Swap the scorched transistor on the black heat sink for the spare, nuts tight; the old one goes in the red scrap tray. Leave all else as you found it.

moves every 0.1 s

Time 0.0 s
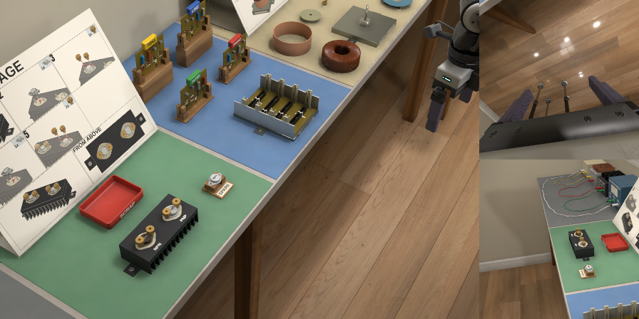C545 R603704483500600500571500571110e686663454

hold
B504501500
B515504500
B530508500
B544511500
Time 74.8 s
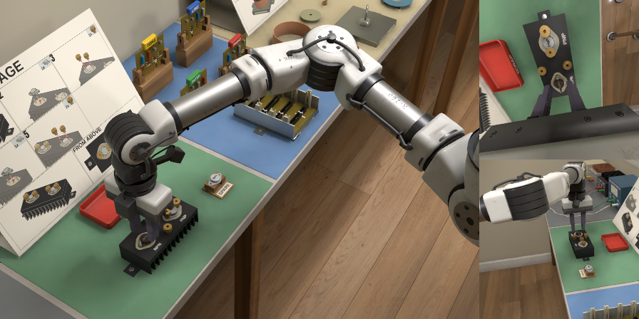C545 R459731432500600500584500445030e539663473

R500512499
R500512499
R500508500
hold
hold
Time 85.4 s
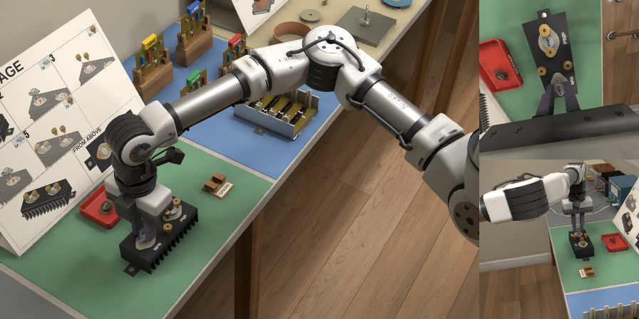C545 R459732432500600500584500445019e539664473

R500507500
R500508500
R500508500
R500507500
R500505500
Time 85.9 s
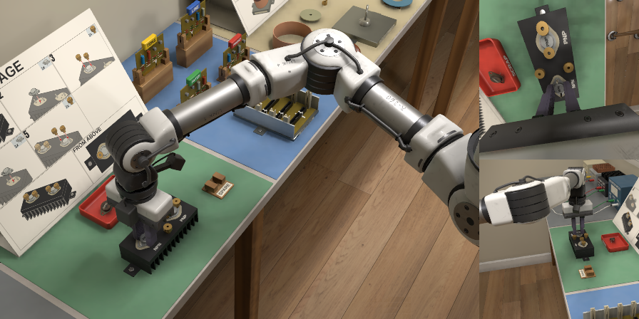C545 R459735432500600500584500445019e538665473

hold
hold
R500501500500501500510
R500501500500501500509
R500501500500500500500
hold
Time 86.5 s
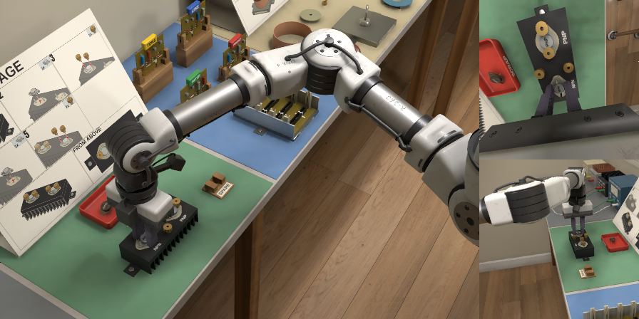C545 R459735432500600500583500445027e538666473

hold
hold
R500495500
R500487500
R500483502500495500496
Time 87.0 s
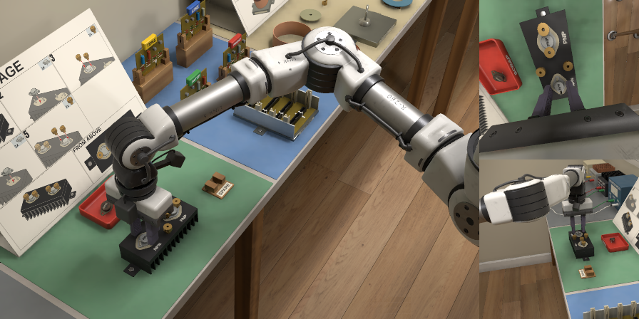C545 R459732432499600500584500445028e539664473

R500486506500485500500
R500492513500477500500
R500496521500475500500
R500499524500475500500
R500501520500475500500
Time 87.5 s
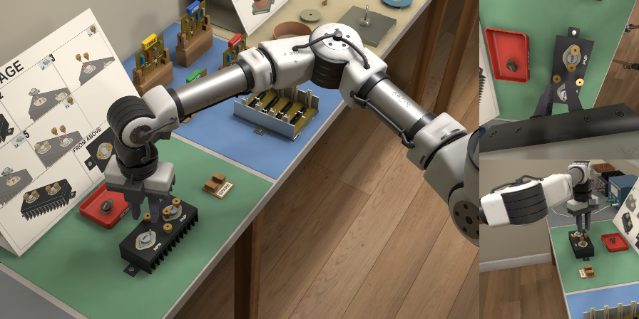C545 R459729441499600500599500484024e542664475

R500502512500481500500
R500501505500491500500
hold
hold
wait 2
R501506500
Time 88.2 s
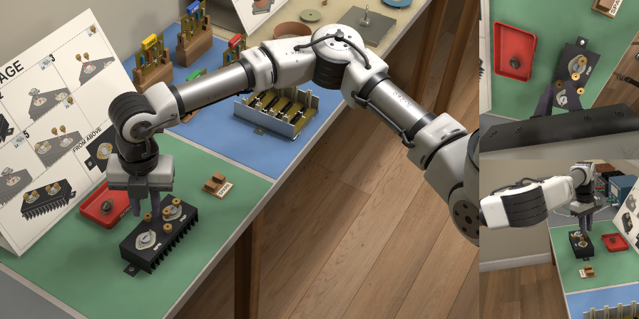C545 R459730443499600500600500496024e543665476

R501511500
R500511501
R500507501
R500503500
R500501500500499500476
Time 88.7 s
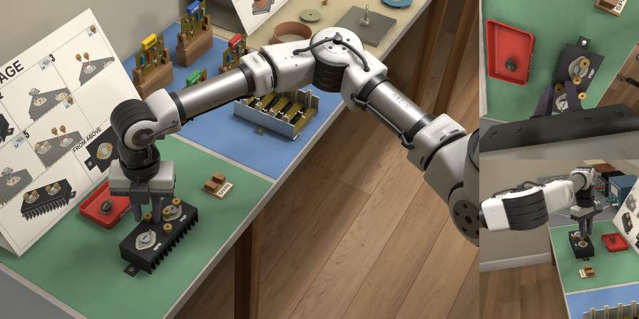C545 R459733443499600500600500496024e543667476

hold
hold
hold
hold
hold
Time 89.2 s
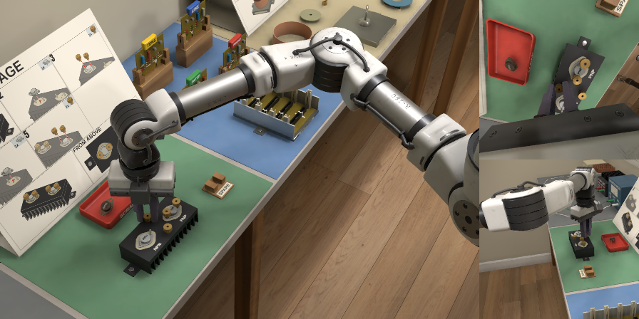C545 R459733443499600500600500497015e542667476

R500499500500496500500
R500495500500476500500
R500490499500454500500
R500488496500448500500
R499489492500451500500
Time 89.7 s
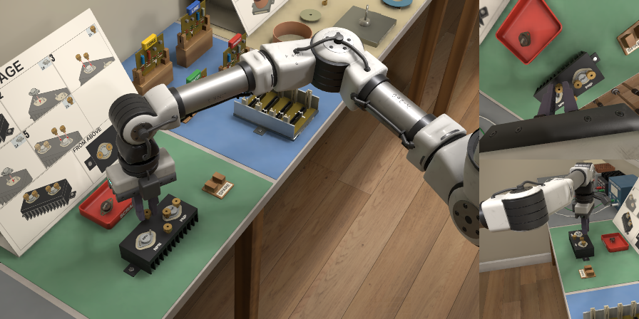C545 R459729442500600499583501555015e542667476

R498494485501453500500
R496497479500454500500
R496499476500454500500
R497500477500454500500
R498502482500454500500
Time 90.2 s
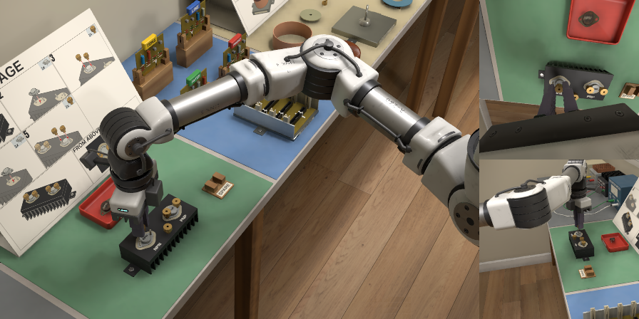C545 R457728431500600500514500599015e538668473

R498503487500457500500
R499502493500473500500
R500501497500490500500
R500500500
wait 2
R499501500
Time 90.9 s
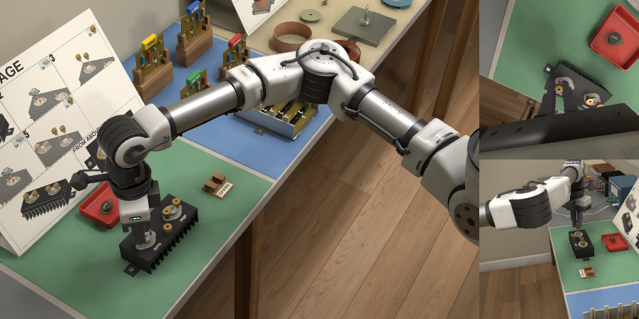C545 R457729429500600500481500598015e536670471

hold
R499502500
R500504500
R500505500
R500505500
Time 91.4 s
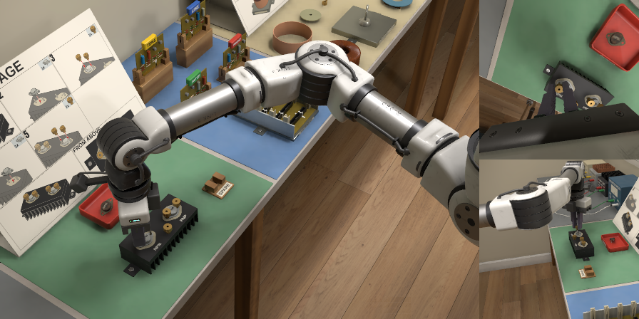C545 R457731428500600500481500598015e536671471

R500505501
R500505500500504500500
R500503500500523500500
R500501500500544500500
R500501501500555500500
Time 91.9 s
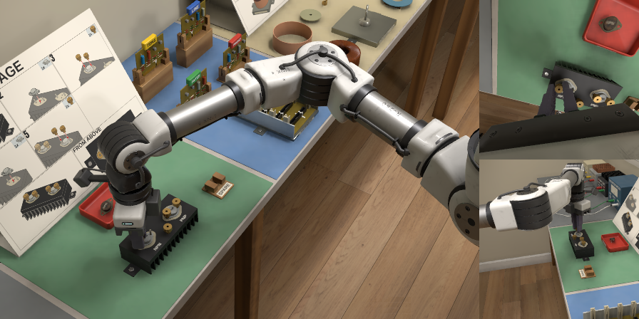C545 R457732428500600500514500599015e536671471

R500501501500558500500
R500501500500558500500
R500501500500558500500
R500501500500558500500
R500501500500558500500
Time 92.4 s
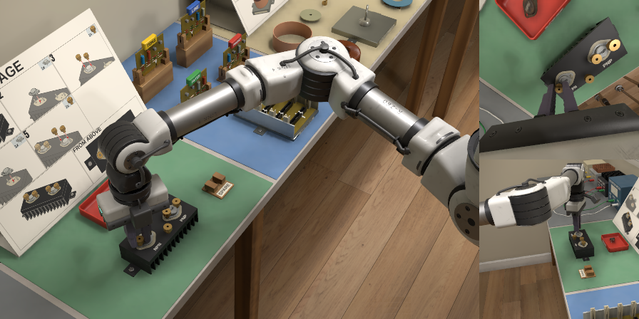C545 R457732429500600500593501537015e536668471

R500501500500558500500
R500501500500558500500
R500501500500558500500e499498499
R499501500500558500500
R499501500500558500500
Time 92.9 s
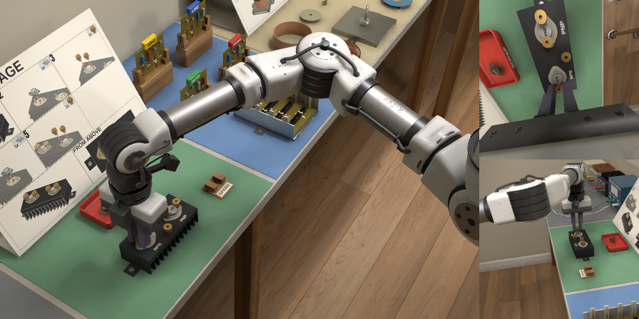C545 R457732429500600500578500437015e536666471

R499501500500558500500
R499501500500558500500
R499501500500558500500
R499501500500558500500
R499501500500558500500
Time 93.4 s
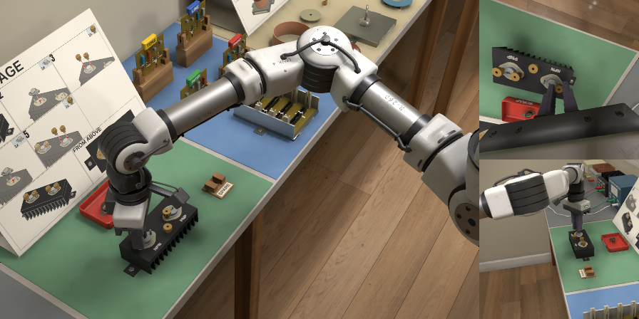C545 R457732428500600500483500401015e536662470

R499501500500558500500
R499501501500558500500
R499501501500558500500
R499501500500558500500
R499501500500558500500
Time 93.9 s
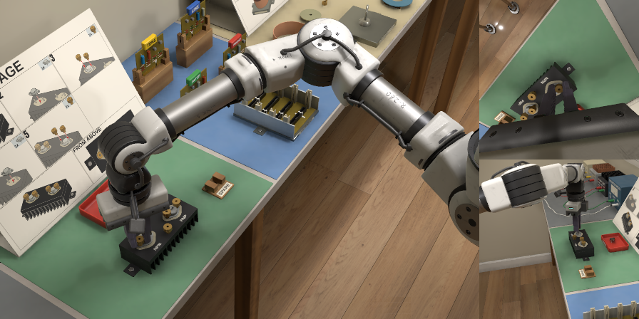C545 R457733428500600500406500466015e536657468

R499501500500558500500
R499501501500558500500
R499501501500554500500
R499501501500534500500
R499501500500513500500
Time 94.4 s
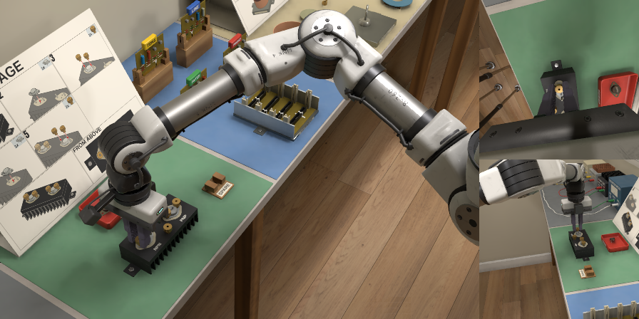C545 R457733428500600499416500554015e536652466

hold
hold
R500500501500500500510
R500500501500500500508
hold
hold
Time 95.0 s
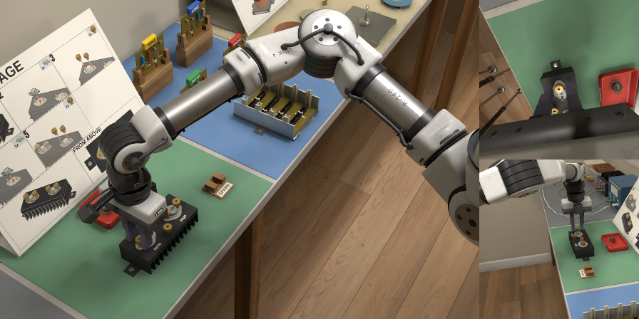C545 R457733429500600500417500557023e536651466

hold
hold
R500500500500495500500
R500500500500475500500
R500500500500453500500
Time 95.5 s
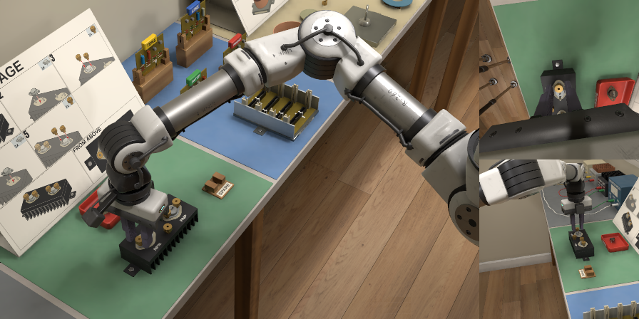C545 R457733429500600500406500535023e536652466

R500500499500442500500
R500500500500439500500
R500500500500439500500
R500500500500439500500
R499500499500439500500
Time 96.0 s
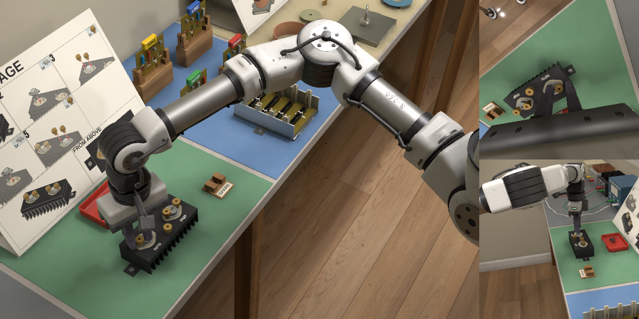C545 R457732429500600500427500432023e536658468

R500501500500439500500
R500500500500439500500
R500500500500439500500
R500500500500439500500
R500501501500439500500
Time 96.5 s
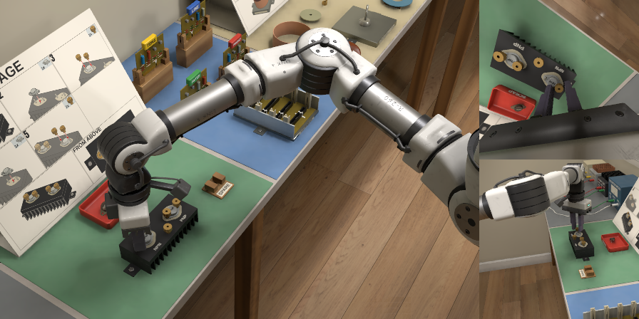C545 R457733428500600500529500404023e536663470

R500500500499439500500
R500500500500439500500
R500500500500439500500
R500500500500439500500
R500500500500439500500
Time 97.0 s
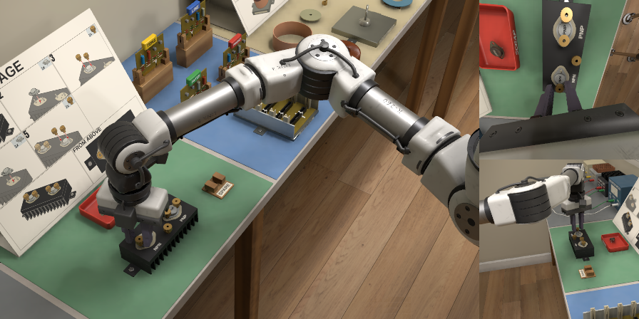C545 R457733429500600500599500484023e536667471

R500500500500439500500
R500500500500439500500
R500500500500439500500
R500500500500439499500
R500500500500439499500
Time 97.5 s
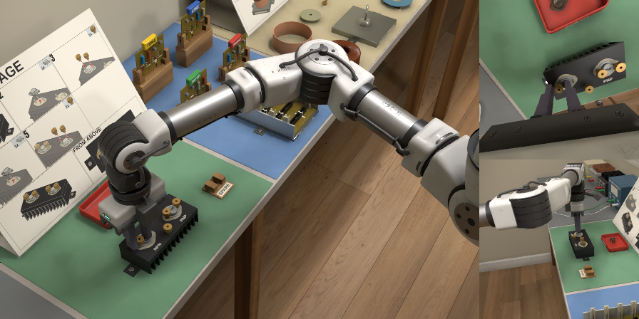C545 R457732429500600500558500581023e536670471

R500500499500439500500
R500500500500442500500
R500500500500455500500
R500501500500471500477
R500501500500486500500
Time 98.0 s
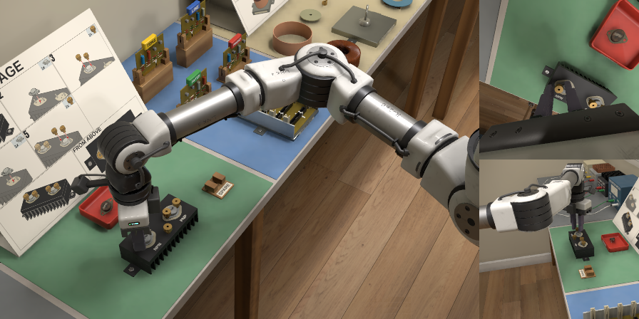C545 R457733429500600500482500598023e536672471

R500500500
hold
hold
hold
R500500500500504500500
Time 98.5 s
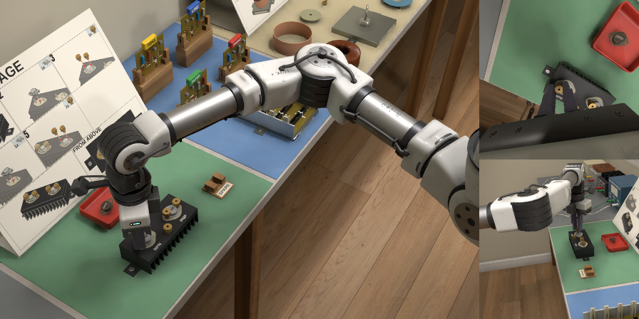C545 R457733428500600500482500598015e536672471

R500500500500523500500
R500500501500544500500
R500500501500556500500
R500500500500558500500
R500500500500558500500
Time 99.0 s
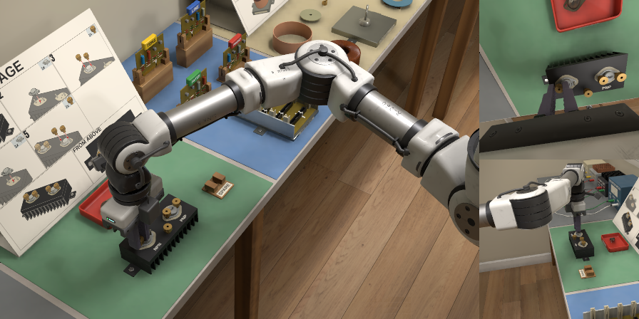C545 R457733429500600500562500579015e536670471

R500500500500558500500
R500500500500558500500
R500500500500558500500
R500500500500558500500
R500500500500558500500
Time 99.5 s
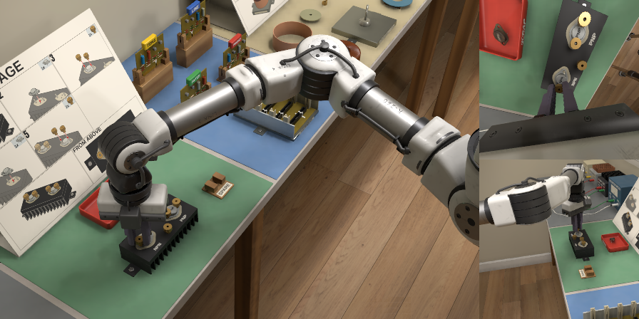C545 R457733429500600500599500485015e536667471

R500500500500558500500
R499500500500558500500
R499500500500557500500
R499500500500558500500
R499500500500558500500
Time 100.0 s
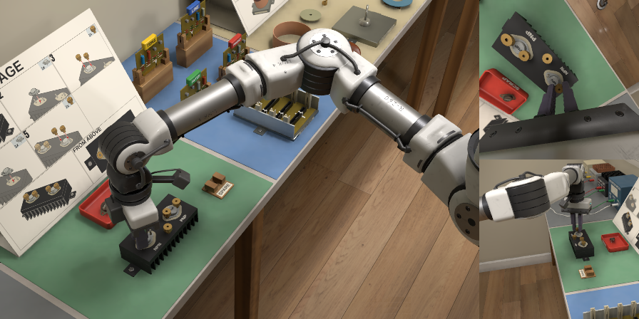C545 R457733429500600500535500406015e536664470

R499500500500558500500
R499500500500558500500
R499500500500558500500e499496498
R499500501500558500500
R499500501500558500500
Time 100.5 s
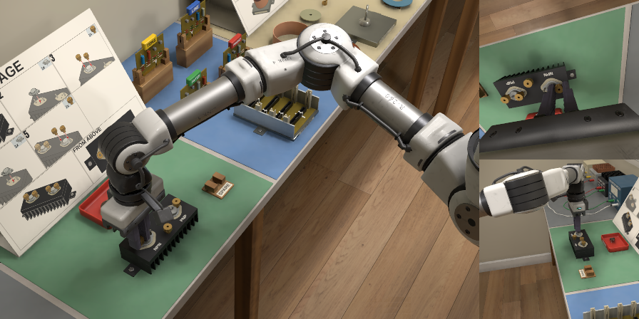C545 R457733428500600500436500423015e536661469

R499500501500558500500
R499500500500558500500
R499500501500558500500
R499500501500558500500
R499500501500558500500
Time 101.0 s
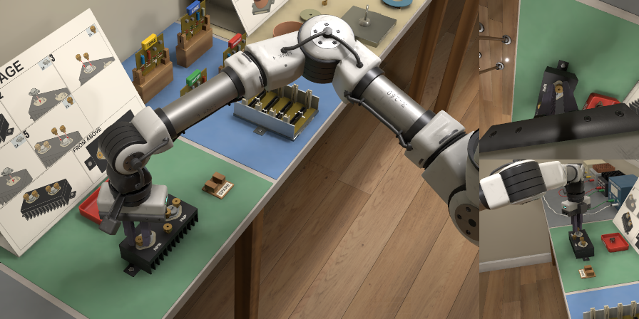C545 R457733428500600500402500518015e536655467

R499500501500554500500
R499500501500535500500
hold
hold
hold
R500499501500500500510
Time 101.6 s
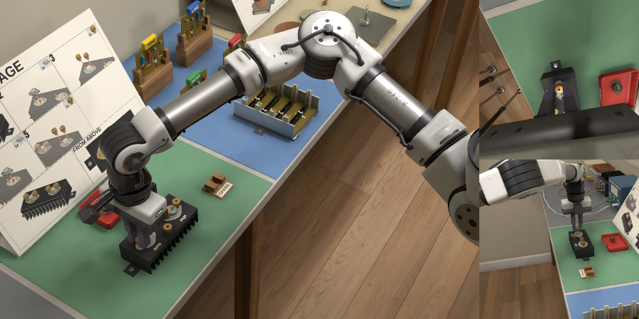C545 R457733428499600500417500556015e536652466

R500499501500500500508
hold
R500500500
R500501499500486500500
R500501499500463500500
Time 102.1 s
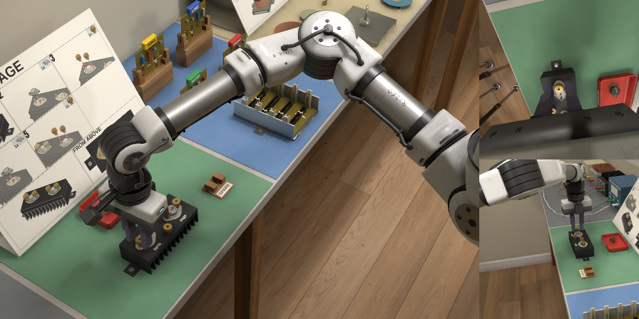C545 R457733428499600500410500544023e536653466

R500500500500446500500
R500500501500440500500
R500500500500439500500
R500500500501439500500
R500500500501439500500
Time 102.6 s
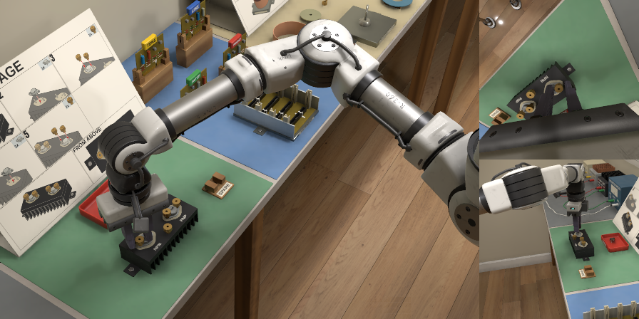C545 R457733429500600500420500441023e536658469

R500500500500439500500
R500500500500439500500
R500500500500439500500
R500500500500439500500
R500501500500439500500
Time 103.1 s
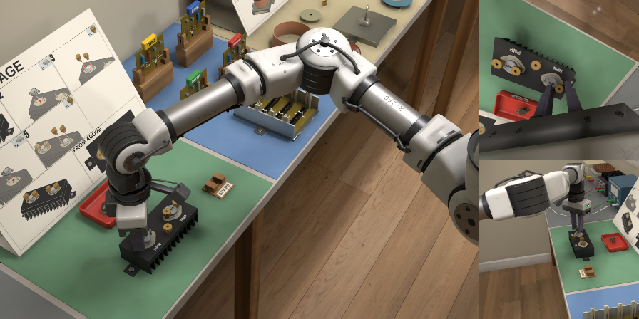C545 R457733429500600500518500402023e536663470

R500500500500439500500
R500500500500439500500
R500500500500439500500
R500500500500439500500
R500500500500439500500
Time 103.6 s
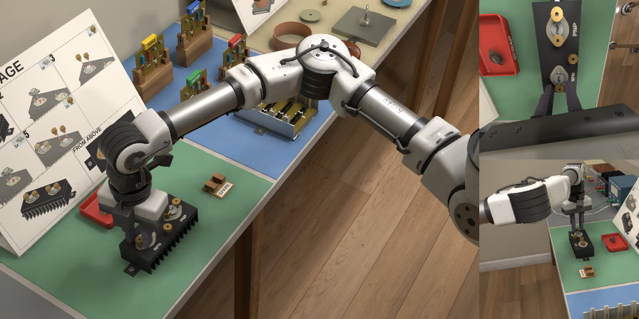C545 R457733429499600500596501473023e536667471

R500500500500439499500
R500500500500439500500
R500500500500439500500
R500500500500439500500
R500500499500439500500
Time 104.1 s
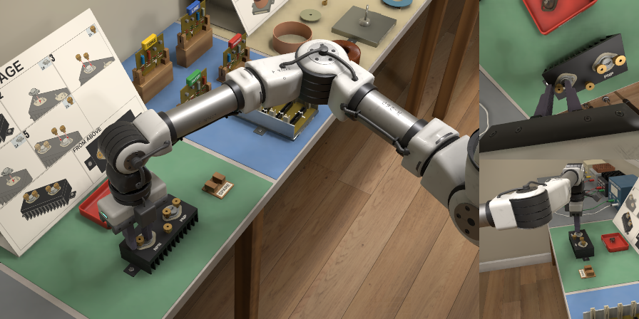C545 R457733429500600500567501574023e536670471

R500501500500439500500
R500500500500439500500
R500500500500448500500
R500500500500463500500
R500500500500479500477
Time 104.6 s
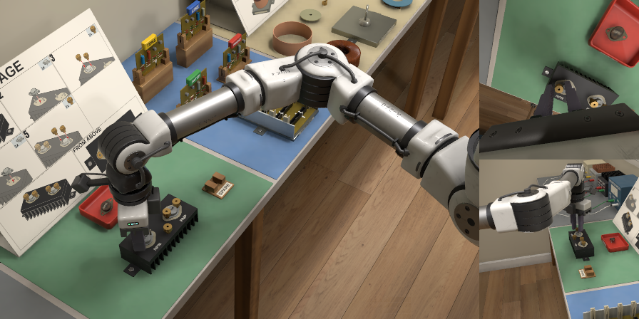C545 R457733429500600499485500599023e536672472

R500500500500491500500
hold
hold
hold
hold
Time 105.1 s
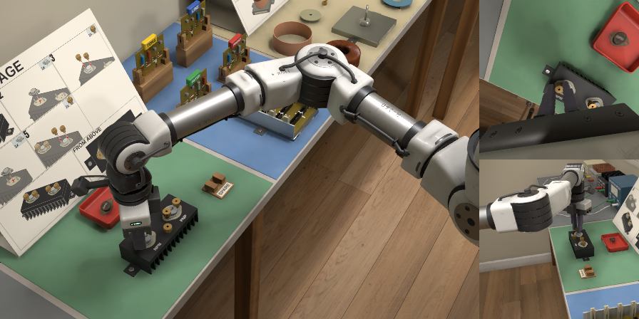C545 R457733428500600499481500598015e536672472

hold
hold
R500500500500513500500
R500500501500535500500
R500500501500551500500
R500500500500557500500
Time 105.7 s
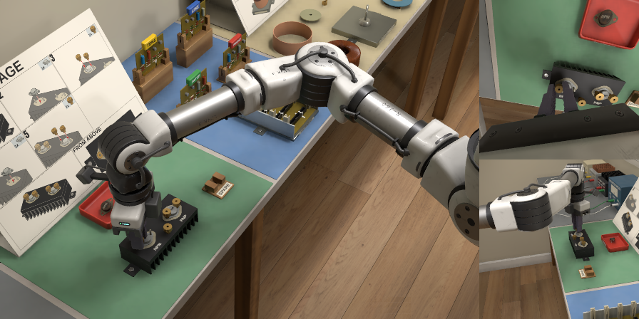C545 R457733429499600499524501597015e536671472

R500500500500558500500
R500500500500558500500
R500500500500558500500
R500500500500558500500
R500500500500558500500
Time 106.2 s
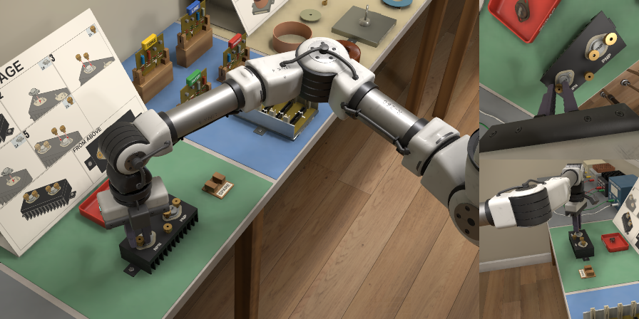C545 R457733429499600500596501527015e536669471

R500500500500558500500
R500500500500558500500
R500500500500558500500
R499500500500558500500
R499500500500558500500
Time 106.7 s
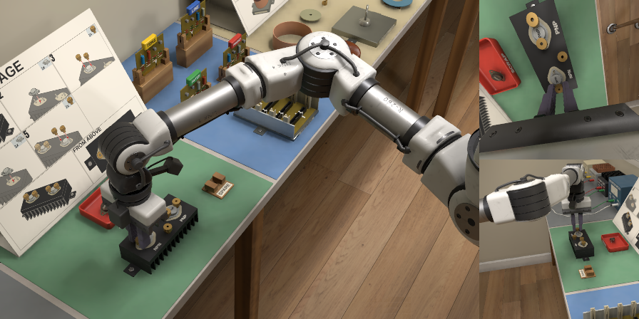C545 R457733429500600500571500429015e536665471

R499500500500558500500
R499500500500558500500
R499500500500558500500
R499500500500558500500
R499500500500558500500e501495499
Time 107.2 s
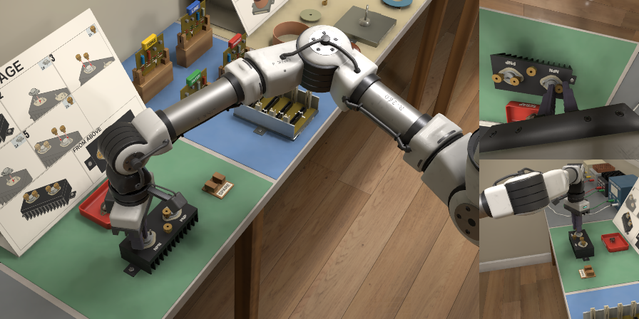C545 R457733428500600500473500404015e536661469

R499500501500558500500
R499500501500558500500
R499500500500558501500
R499500500501558500500
R499500500500558500500
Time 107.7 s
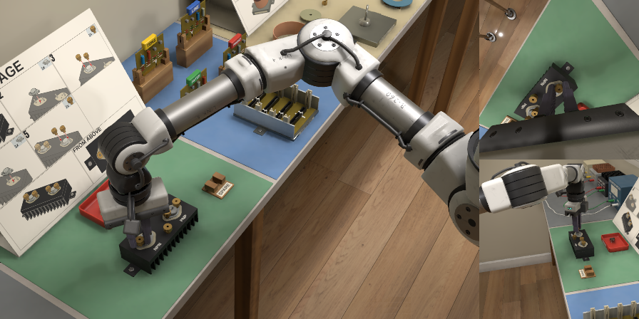C545 R457733428500600500403500476015e536657468

R499500501500558500500
R499500501500558500500
R499500501501545500500
R499500500501523500500
hold
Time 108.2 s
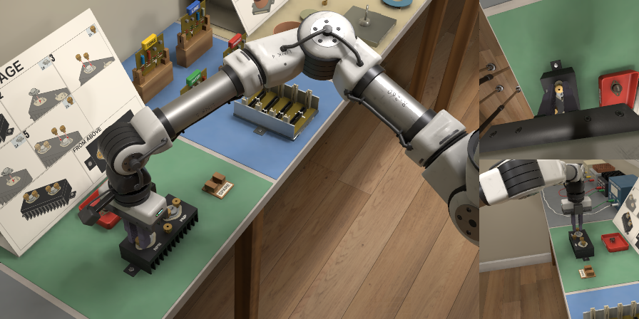C545 R457733428500600500417500556015e535652466

hold
hold
R500500501500499500510
R500500501500499501508
hold
R499500500500500500500
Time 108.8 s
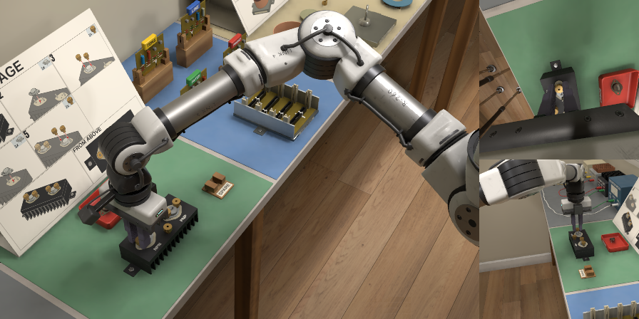C545 R457733428500600500417500556015e536652466

hold
hold
hold
R500500500
R501500500500487500500
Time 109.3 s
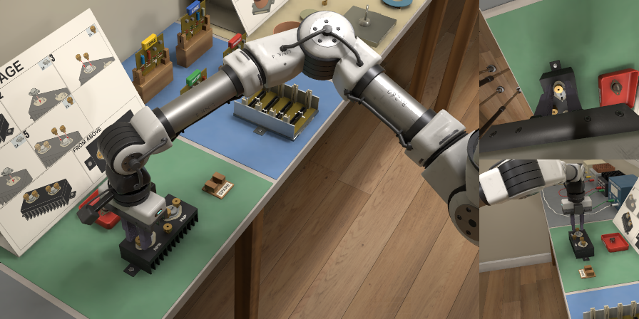C545 R456733429500600500417500556023e536652466

R501500500500463500500
R500500500500446500500
R500500500500440500500
R500500500500439500500
R500500500500439500500
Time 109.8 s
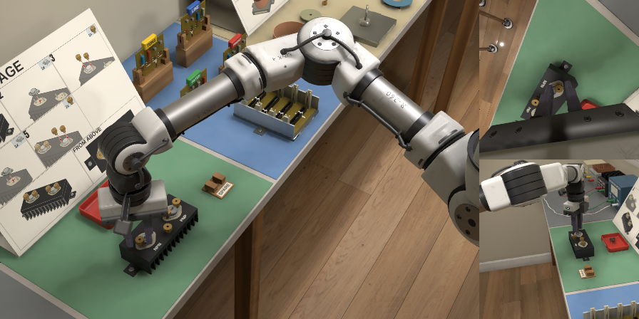C545 R457733429500600500405500470023e536657468

R500500500500439500500
R500500500500439500500
R500500500500439500500
R500501500500439500500
R500500501500439500500
